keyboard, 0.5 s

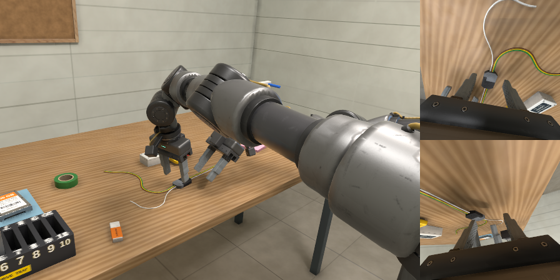R 8 423 833, -57 74 -36, 53 0 -85, 58. L -73 425 819, 15 97 19, -80 0 60, 58. Camera 473, 2 36 93, 100 -6 0

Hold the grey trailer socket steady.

L> d1 f15 w3 x10
